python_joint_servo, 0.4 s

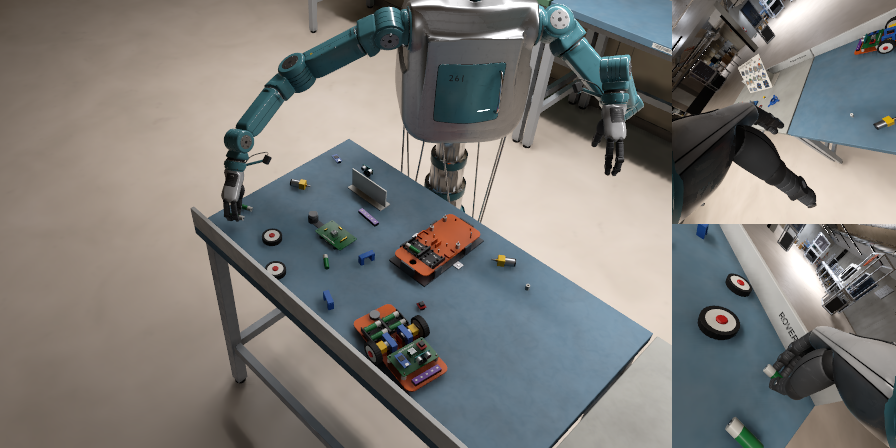R joints -13 62 11 56 90 -34 -31, 325 -708 41, 4 -1 -100, 94 -33 4, 8, tips 16 35 124, 24 59 125, 6 57 126. L joints 44 38 -15 122 41 -110 32, 465 278 328, 0 0 -100, -100 0 0, 96, tips 15 12 123, 21 -106 124, 4 -106 125. Torso joints 430. Base. Camera 1783 -477 1389, -72 3 -69, 5 100 0
right.servo_j([-0.228, 1.075, 0.186, 0.979, 1.578, -0.587, -0.539])
right.gripper.move(0.008)
right.move_thumb(0.016, 0.035, 0.124)
right.move_index(0.024, 0.059, 0.125)
right.move_middle(0.006, 0.057, 0.126)
left.servo_j([0.777, 0.671, -0.264, 2.131, 0.719, -1.921, 0.565])
left.gripper.move(0.096)
left.move_thumb(0.015, 0.012, 0.123)
left.move_index(0.021, -0.106, 0.124)
left.move_middle(0.004, -0.106, 0.125)
torso.move(0.430)
base.move(0.000, 0.000, 0.000)

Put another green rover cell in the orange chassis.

right.servo_j([-0.224, 1.071, 0.190, 0.970, 1.585, -0.591, -0.555])
right.gripper.move(0.000)
right.move_thumb(0.016, 0.048, 0.120)
right.move_index(0.023, 0.053, 0.124)
right.move_middle(0.006, 0.050, 0.123)
left.servo_j([0.779, 0.669, -0.266, 2.139, 0.720, -1.930, 0.572])
base.move(0.034, 0.029, -0.004)
